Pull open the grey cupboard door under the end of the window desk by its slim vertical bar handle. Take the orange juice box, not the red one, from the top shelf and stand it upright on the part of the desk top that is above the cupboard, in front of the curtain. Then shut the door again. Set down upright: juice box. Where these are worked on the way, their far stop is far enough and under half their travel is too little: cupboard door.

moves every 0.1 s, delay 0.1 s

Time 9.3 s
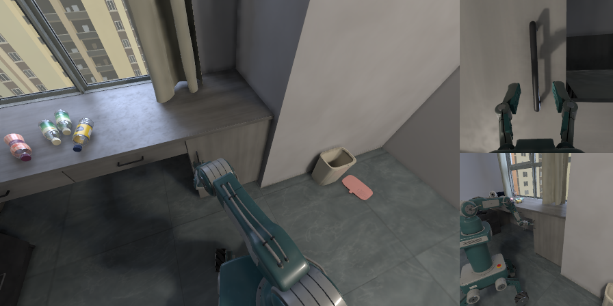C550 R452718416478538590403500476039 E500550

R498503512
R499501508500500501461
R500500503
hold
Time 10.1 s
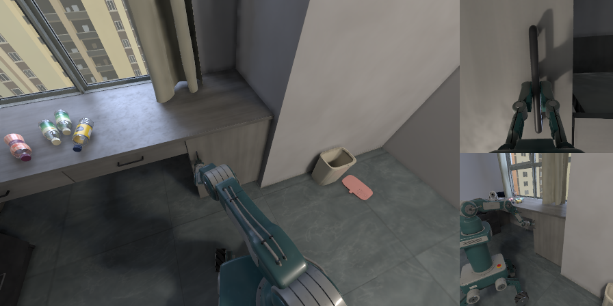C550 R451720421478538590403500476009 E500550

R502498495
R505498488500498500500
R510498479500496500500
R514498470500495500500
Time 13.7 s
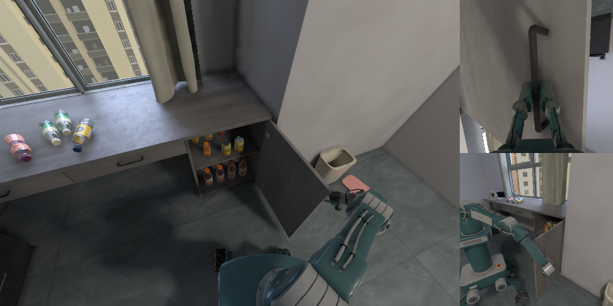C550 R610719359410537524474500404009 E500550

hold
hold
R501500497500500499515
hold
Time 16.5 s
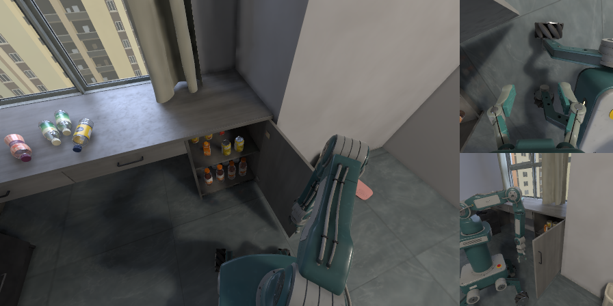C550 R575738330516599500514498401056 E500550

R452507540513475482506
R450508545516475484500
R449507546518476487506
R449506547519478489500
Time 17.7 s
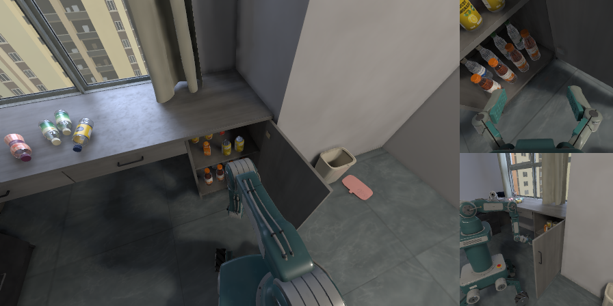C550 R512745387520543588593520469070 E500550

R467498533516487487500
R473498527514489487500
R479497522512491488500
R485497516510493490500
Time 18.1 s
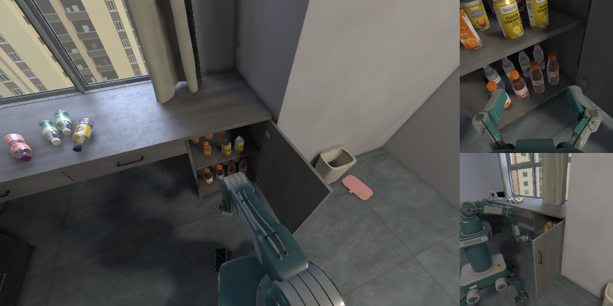C550 R500745399510521597599506488070 E500550

R490497511507495493500
R496497506
R500498502501499499500
hold
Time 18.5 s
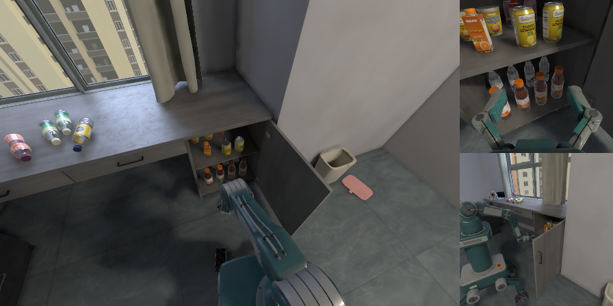C550 R496745402507514599600500493070 E500550

hold
hold
hold
R501498500 B503501501
B513504505
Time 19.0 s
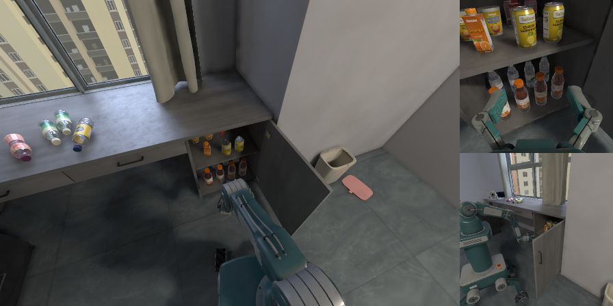C550 R496745402507514599600500493070 E500550

B527507510
B540509515
B549511519
B556513522
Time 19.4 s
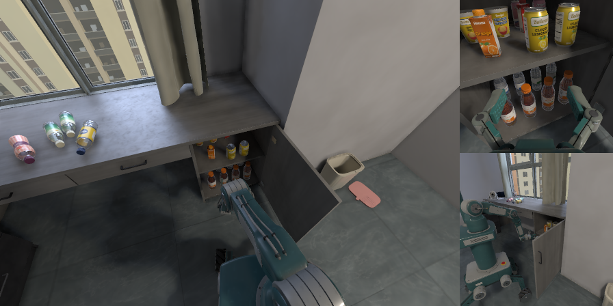C550 R496745402507514599600500493070 E500550

B559514523
B558514523
B554513522
B546511519
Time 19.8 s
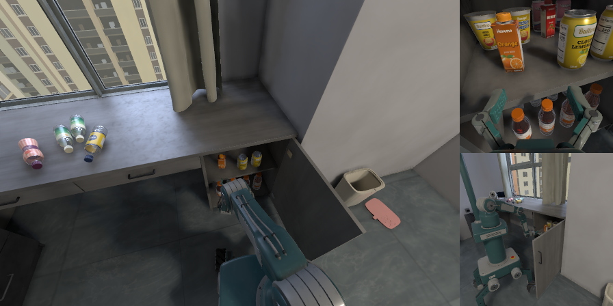C550 R496745402507514599600500493070 E500550

B536508514
B523505509
hold
hold
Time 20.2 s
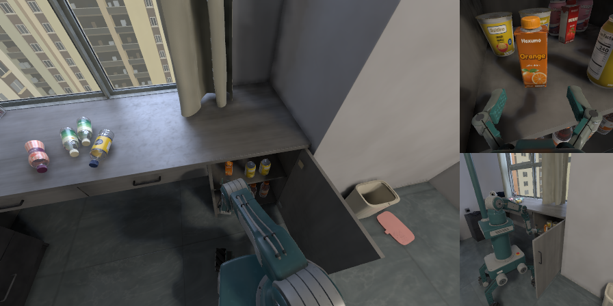C550 R497745402507514599600500493070 E500550

hold
hold
hold
hold
R500498505
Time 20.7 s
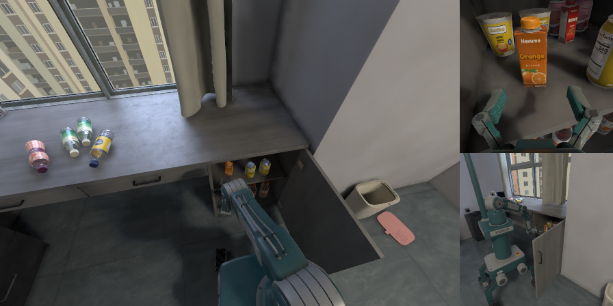C550 R497745402507514599600500493070 E500550

R501498512
R501497520
R502497524
R502497526
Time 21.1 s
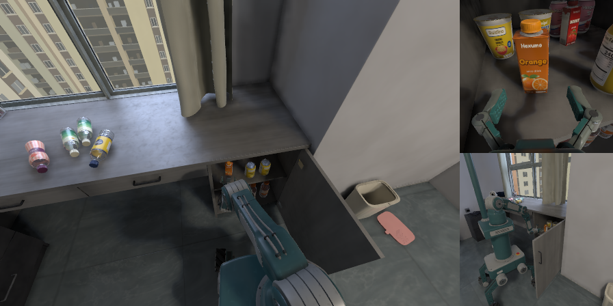C550 R497744409507514599600500493070 E500550

R502498525
R502498522
R502498519
R501498515
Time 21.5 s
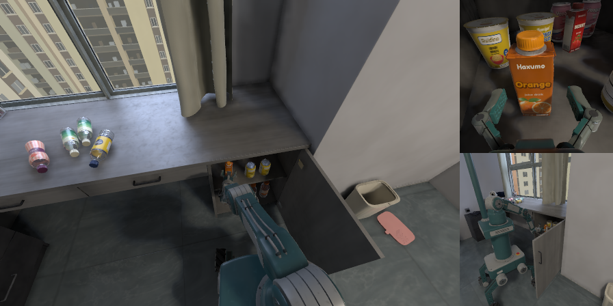C550 R497744420507514599600500493070 E500550

R501499510
R501498505
hold
hold
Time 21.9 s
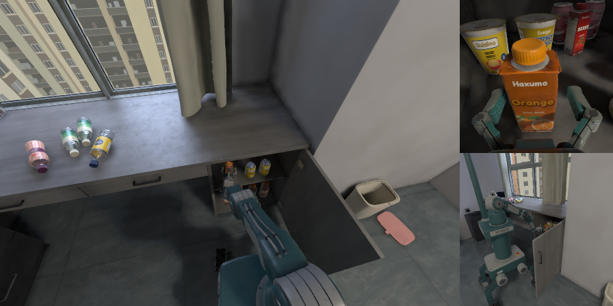C550 R497745423507514599600500493070 E500550

R501498499501500500460
R501498499501500500460
R500498499500500500460
R500498499500500500460
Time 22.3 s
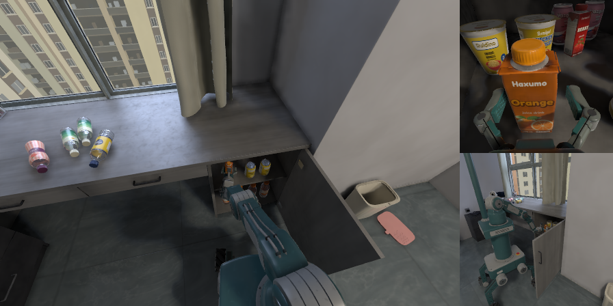C550 R498745423507514599600500493056 E500550

R501498499500500500460
R501498499500500500490
R501498500500500500490
R501495500500500500490
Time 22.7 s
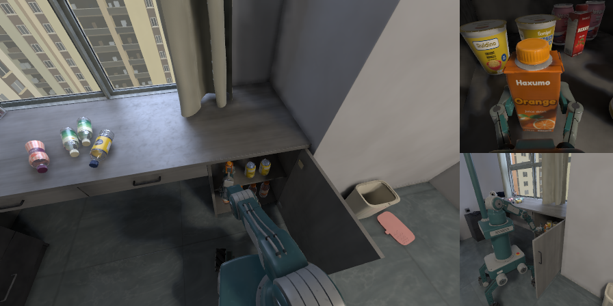C550 R497744423506514599600500493047 E500550

R501491499
R500489500
R500492500
R500494500
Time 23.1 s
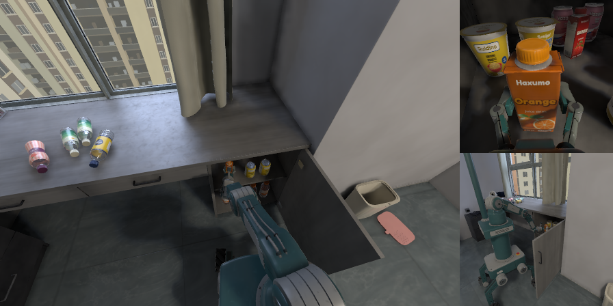C550 R497742423506514599600500493047 E500550

hold
hold
hold
B496499499
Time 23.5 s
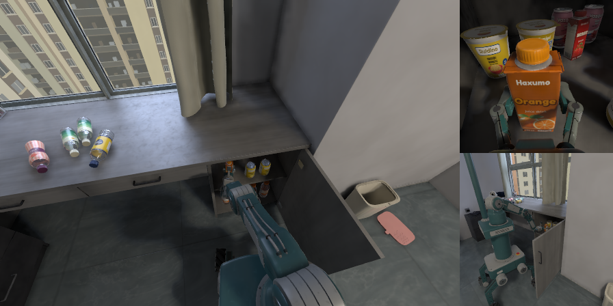C550 R497741423506514599600500493047 E500550

B487496495
B474493490
B460490485
B450487481
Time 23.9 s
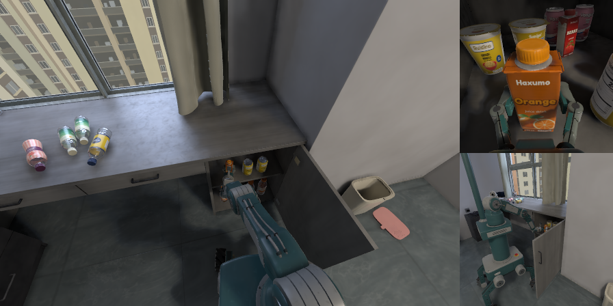C550 R498741423507514599600500493047 E500550

B444486478
B442486477
B442486478
R500498499 B447487480
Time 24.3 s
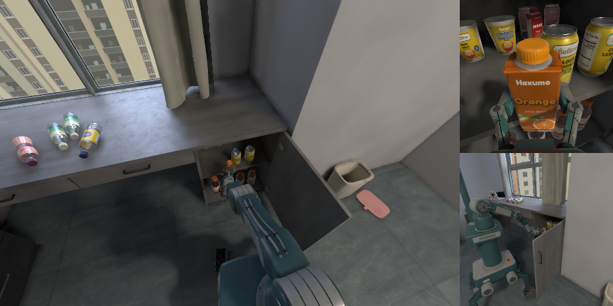C550 R497741423506514599600500494047 E500550

B456489483
B467492486
B480496491
B493499497
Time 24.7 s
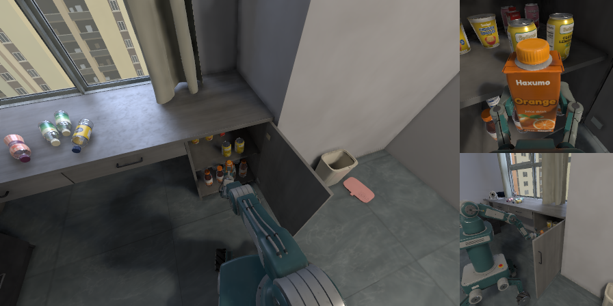C550 R497741423506514599600500494047 E500550

hold
hold
hold
hold
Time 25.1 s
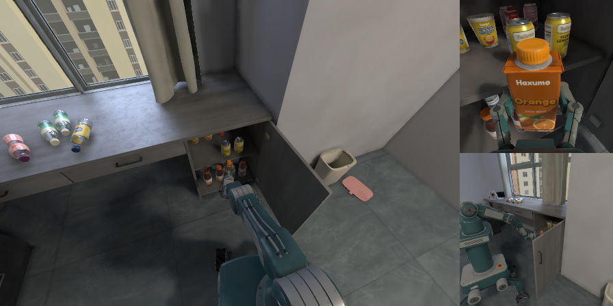C550 R497742423506514599600500493047 E500550

R501489498
R502479497
R502469497
R502461495
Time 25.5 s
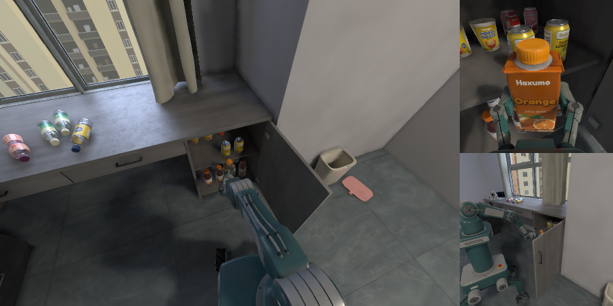C550 R498734422506514599600500494047 E500550

R503450494
R503443494
R503438495
R502437496
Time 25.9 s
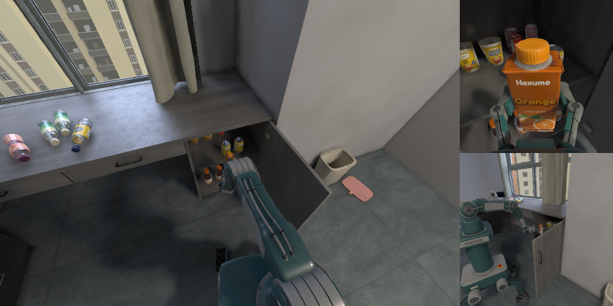C550 R499712420506514599600500494047 E500550

R502437497
R502437498
R501436499
R501435500
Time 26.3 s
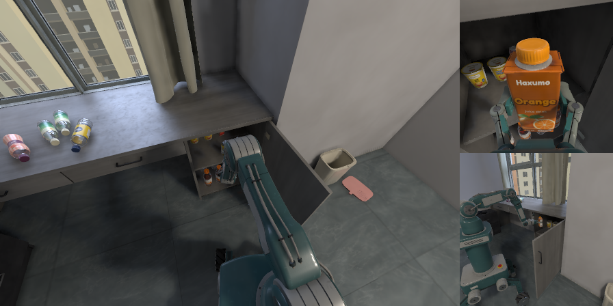C550 R499686419506514599600500494047 E500550

R500436502
R499438505
R497441510
R495446516
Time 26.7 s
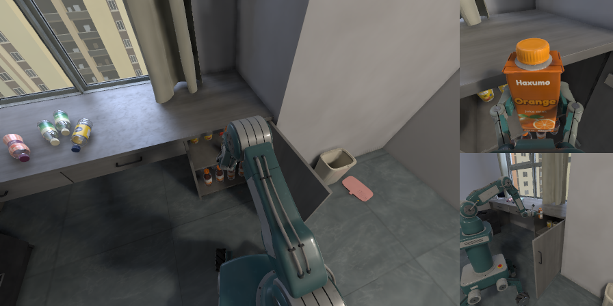C550 R498660422506514599600500493047 E500550

R492456524
R489466532
R486478538
R484487542
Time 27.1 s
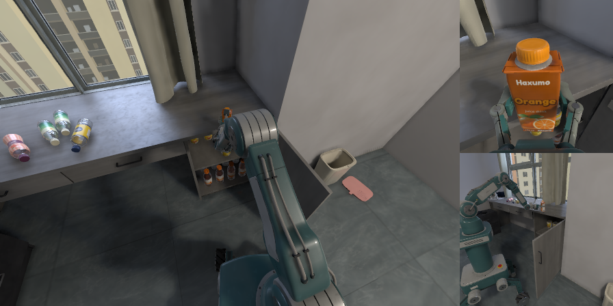C550 R493646436507514599600500493047 E500550

R483496545
R483501545
R484506542
R486508536
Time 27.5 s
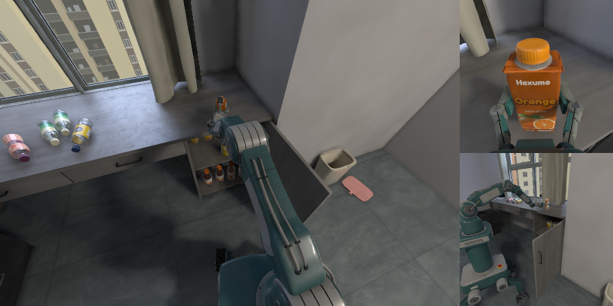C550 R486646455507514599600500493047 E500550

R490510527
R493511519
R496511510
R499510503
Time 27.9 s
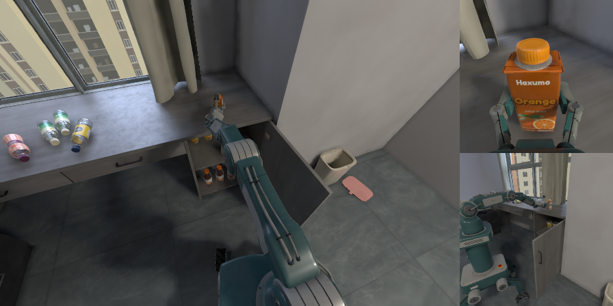C550 R482651465506514599600500494047 E500550

R500506500
R501504499
hold
R501499498
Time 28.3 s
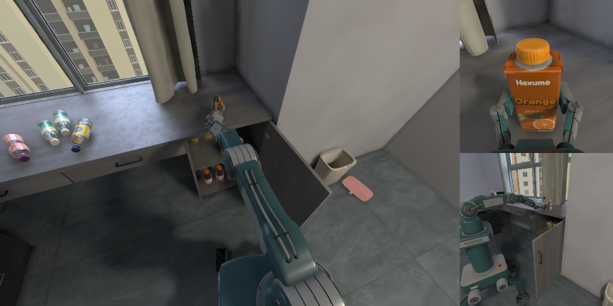C550 R482654465506514599600500494047 E500550

hold
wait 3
R502498498
hold
R501498498
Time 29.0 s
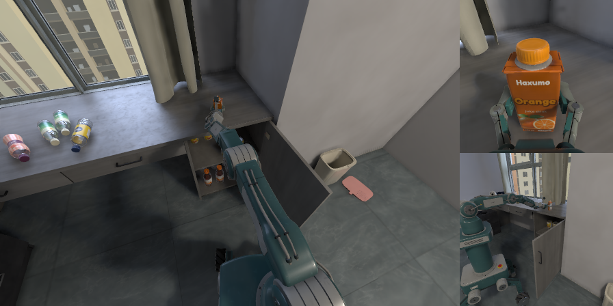C550 R482654465506514599600500494047 E500550

R501498498
hold
hold
R501498498500500500523
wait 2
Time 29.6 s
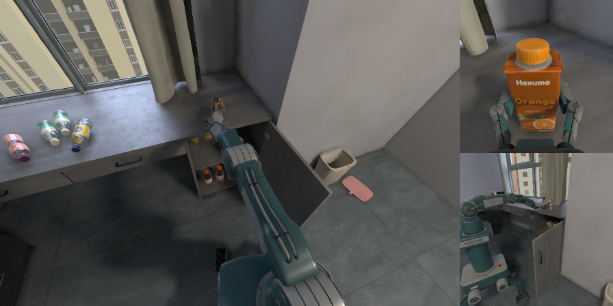C550 R482654465506514599600500494054 E500550

R501498499
hold
hold
R501498496
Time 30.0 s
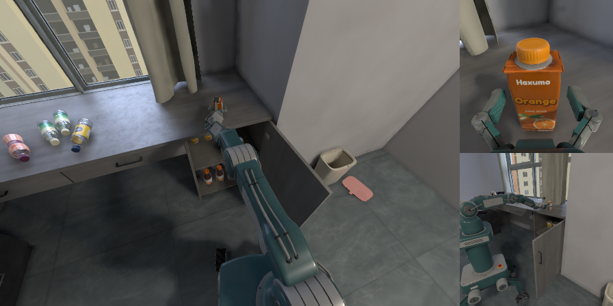C550 R482654465506514599600500494070 E500550

R501498492500501500500
R500497487499501500500
R500497481
R502494475497499501500
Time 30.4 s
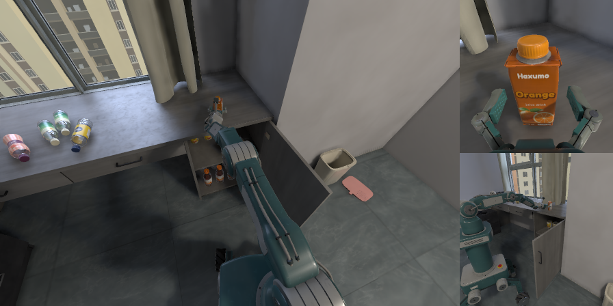C550 R482654461507515599600500493070 E500550

R507494469493498502500
R516495467489497504500
R527497466483497506500
R539498467478498508500
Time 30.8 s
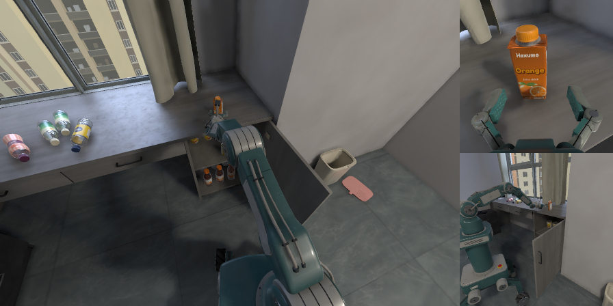C550 R486653448503527596600503496070 E500550

R550498467475500510500
R558500469473501512500
R563499471473503513500
R565499473475504513496
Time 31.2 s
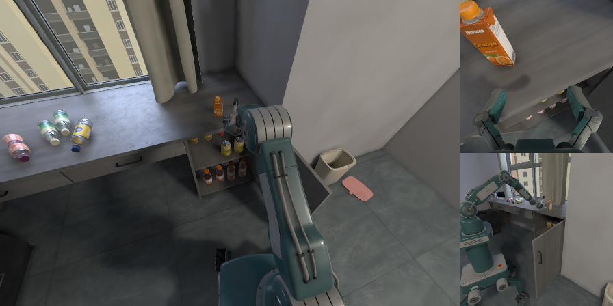C550 R507653435496559581598517492070 E500550

R565498474478505513500
R566500474479506513495
R568501475479507513500
R567501475480508512495
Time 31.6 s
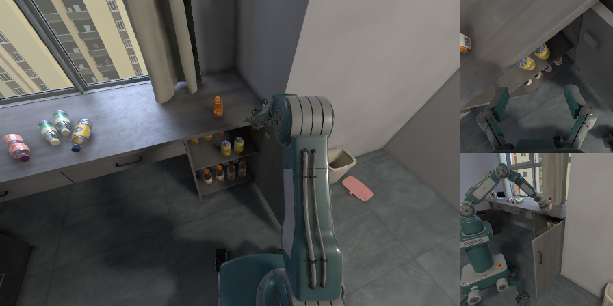C550 R533653424488580559592531477063 E500550

R567502475481508511500
R566504474482509511496
R566507472483509512500
R564510471484509512495
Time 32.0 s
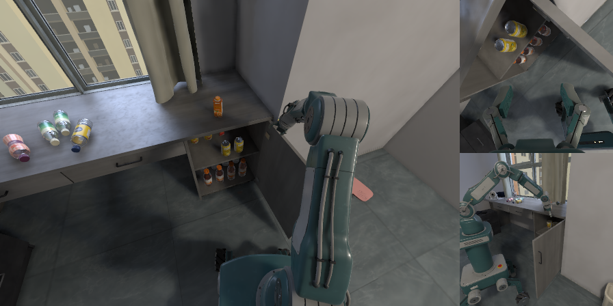C550 R561654413479590538582537457055 E500550

R562513470483510511500
R559515469483510511496
R557519468484510511500
R555523466485511512495
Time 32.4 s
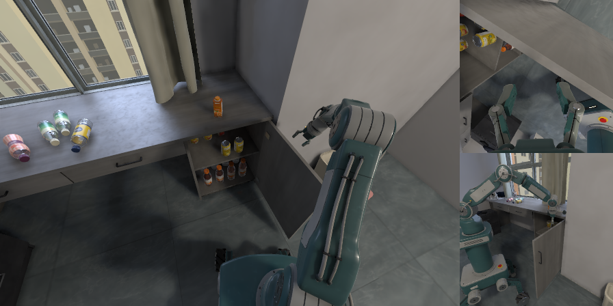C550 R587661400467592519567538436047 E500550

R552526465485512513500
R548530463485512514496
R544534462485512514500
R539538462485513516496
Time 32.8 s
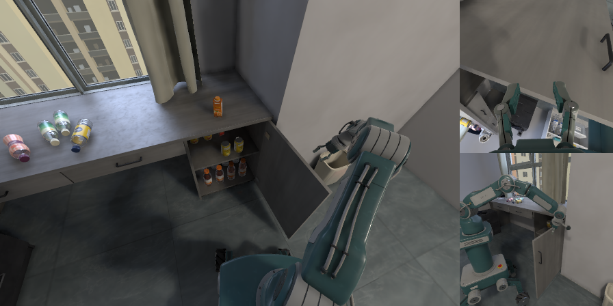C550 R609673385451587506547533418039 E500550

R532542462486515517500
R525544462486516518500
R517544464487516519500
R508544467488516520500
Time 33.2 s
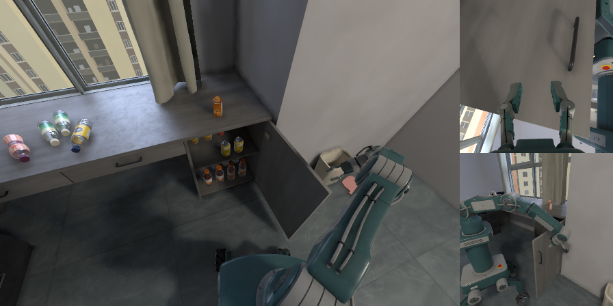C550 R622692369430572502520522405035 E500550

R499542471489516521500
R494537476490515520500
R491530481492513517500
R491522486494510513500
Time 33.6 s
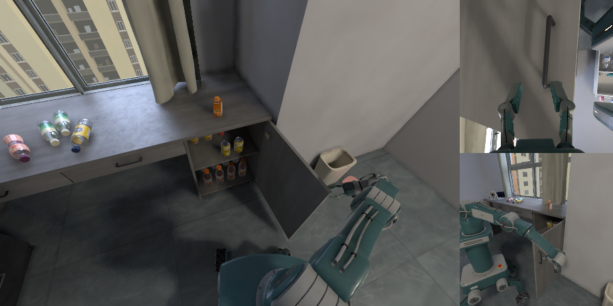C550 R622710357413549511492508401035 E500550

R491515490495508510500
R493509494497505507500
hold
R499499499
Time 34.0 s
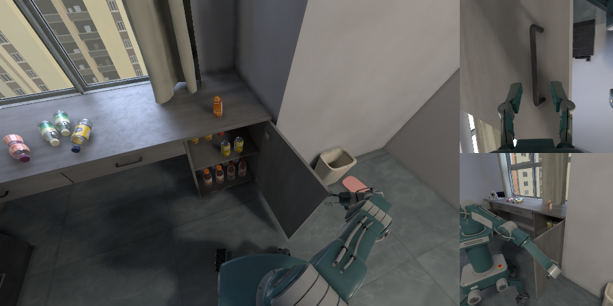C550 R619716354409537517482500402035 E500550

R499498499500500500500
hold
R498499500
R494500501
R489502502
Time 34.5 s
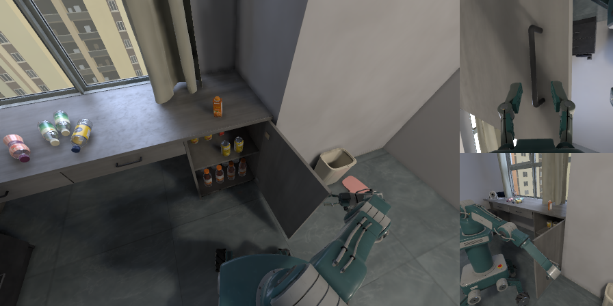C550 R618716354409537517482500402035 E500550

R486503503
R484504503
R484504503
R486503502
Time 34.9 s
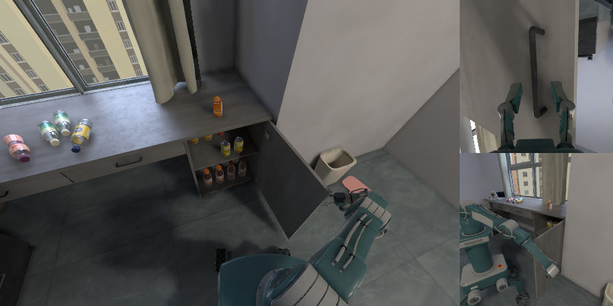C550 R612719355409537517482500402035 E500550

R490502501
R494500501500500500465
R497499500
hold
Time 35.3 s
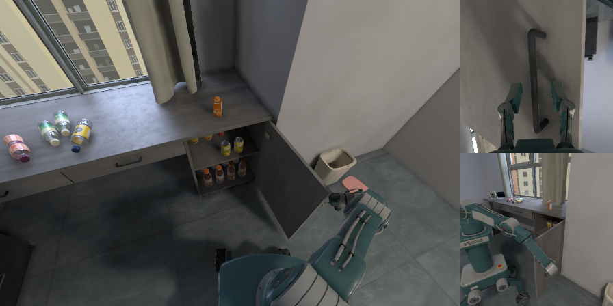C550 R609720356409537517482500402033 E500550

hold
hold
R499499499
R497499498
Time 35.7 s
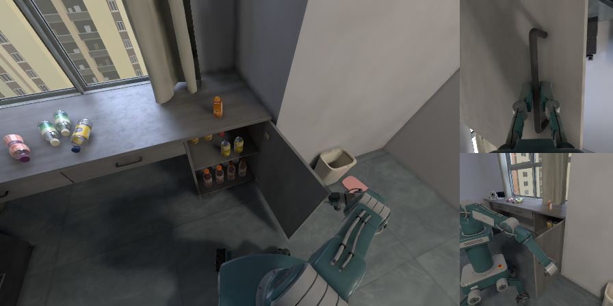C550 R609720356409537517482500402009 E500550

R491499495500502500500
R482499492500503500500
R473499488500505500500
R462499486500507500500
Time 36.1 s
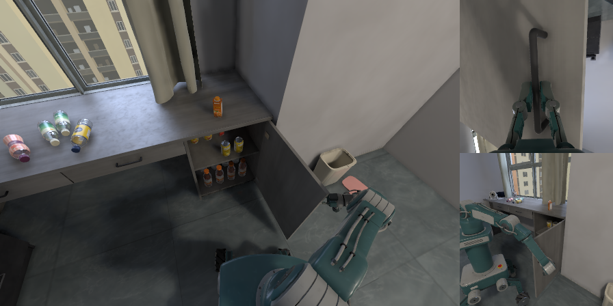C550 R603720354409537520478500402009 E500550

R452499484500508500500
R445499484500509500500
R440499486500510500500
R437499489500510500500
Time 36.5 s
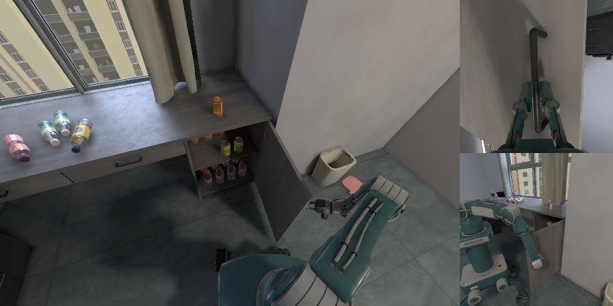C550 R582720348413537533464500407009 E500550

R437499493500510500500
R437499497500511500500
R437499501500511500500
R437499504500510500500
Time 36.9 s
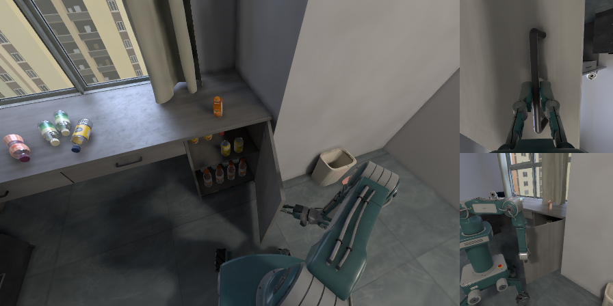C550 R555720345420537548449500414009 E500550

R438499508500510500500
R438498512500511500500
R439498515500511500500
R440498519500511500500
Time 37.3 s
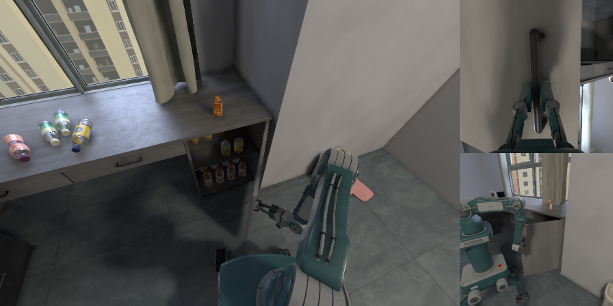C550 R529720349429537560435500424009 E500550

R441498523501511500500
R442498526501511500500
R444498529500511500500
R445498533500511500500
